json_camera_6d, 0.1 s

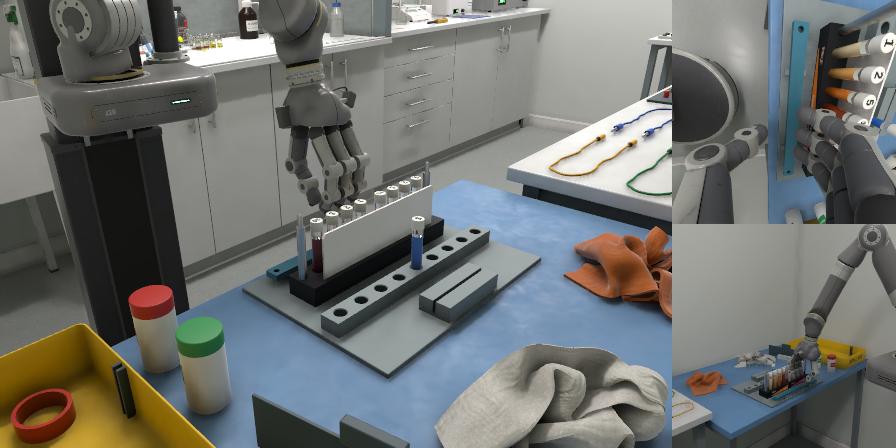R -15 -51 904, 18 94 28, 69 8 -72, 36, tips 0 -34 176, 30 25 178, 0 25 178, -30 25 178. Camera 435, -2 -90 -42
{"arm": {"position": [-0.015, -0.051, 0.904], "rotation": [0.703, -0.317, 0.637, 0.689, 0.082, -0.720], "gripper": 0.036, "thumb": [0.000, -0.034, 0.176], "index": [0.030, 0.025, 0.178], "middle": [0.000, 0.025, 0.178], "ring": [-0.030, 0.025, 0.178]}}

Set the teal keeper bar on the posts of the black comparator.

{"arm": {"position": [-0.008, -0.033, 0.904], "rotation": [0.703, -0.317, 0.637, 0.686, 0.068, -0.724], "gripper": 0.032, "thumb": [0.000, -0.031, 0.176], "index": [0.030, 0.024, 0.177], "middle": [0.000, 0.024, 0.178], "ring": [-0.030, 0.024, 0.178]}}
